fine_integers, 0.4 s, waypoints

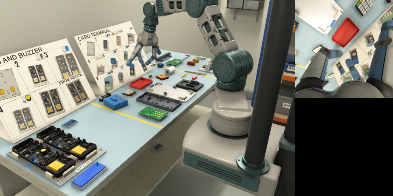R 611 -285 115, 19 1 -98, 98 -9 19, 21, tips 0 -20 158, 124 0 138, 0 20 158, -124 0 138. Base. Camera -164 855 586, 50 -75 -44, -83 -55 0
61074,-28543,11515,22224,20261,2232,2112,0,-1971,15752,12396,0,13815,0,2041,15766,-12398,0,13813,0,0,0

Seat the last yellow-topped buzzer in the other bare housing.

61745,-34957,7764,23417,21197,417,2140,0,-2028,15802,12391,0,13820,0,2094,15766,-12392,0,13819,11,0,4
